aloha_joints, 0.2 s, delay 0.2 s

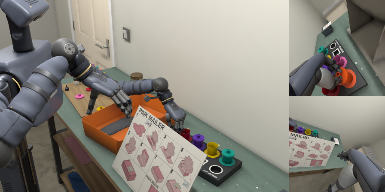R joints 89 54 -50 122 -99 100 -132, 459 -200 1321, 0 0 -100, 97 26 0, 96, tips 15 -12 123, 21 106 124, 4 106 125, -13 107 122, -28 104 102. L joints 30 34 -22 94 49 -73 -11, 585 235 994, 0 0 -100, -84 54 0, 6, tips 15 -33 124, 24 -54 126, 6 -55 125, -11 -43 56, -22 -42 51. Torso joints 832. Base. Camera 792 -974 1783, -24 86 -44, 96 26 -2
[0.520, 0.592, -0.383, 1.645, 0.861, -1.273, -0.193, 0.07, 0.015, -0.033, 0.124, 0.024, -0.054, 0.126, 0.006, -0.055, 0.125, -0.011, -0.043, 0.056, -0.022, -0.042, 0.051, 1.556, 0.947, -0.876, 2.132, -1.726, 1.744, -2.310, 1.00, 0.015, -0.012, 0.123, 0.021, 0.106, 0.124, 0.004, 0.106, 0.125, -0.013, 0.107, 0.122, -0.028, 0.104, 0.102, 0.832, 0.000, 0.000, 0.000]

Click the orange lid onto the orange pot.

[0.503, 0.585, -0.392, 1.630, 0.840, -1.237, -0.206, 0.00, 0.016, -0.048, 0.119, 0.023, -0.049, 0.123, 0.005, -0.048, 0.122, -0.011, -0.043, 0.056, -0.021, -0.041, 0.052, 1.556, 0.947, -0.876, 2.132, -1.726, 1.744, -2.311, 1.00, 0.015, -0.012, 0.123, 0.021, 0.106, 0.124, 0.004, 0.106, 0.125, -0.013, 0.107, 0.122, -0.028, 0.104, 0.102, 0.832, 0.000, 0.000, 0.000]
